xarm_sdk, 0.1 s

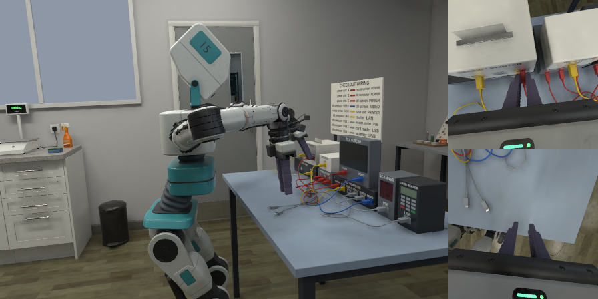R 387 -316 144, 11 2 -99, 21 -98 0, 26. L 638 316 132, 46 8 -88, 17 -99 0, 12. Base. Camera 192 -1325 444, -1 99 -15, 100 0 -5
right.set_servo_cartesian([387.1, -316.0, 144.1, 179.7, -6.5, 12.0])
right.set_gripper_position(172)
left.set_servo_cartesian([638.0, 316.4, 131.5, 179.7, -28.0, 9.9])
left.set_gripper_position(80)
base.move(0.0, 0.0, 0.0)

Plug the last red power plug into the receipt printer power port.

right.set_servo_cartesian([387.3, -316.0, 144.1, 179.7, -6.5, 12.0])
left.set_servo_cartesian([640.7, 317.9, 130.5, 179.8, -28.0, 10.0])
left.set_gripper_position(0)
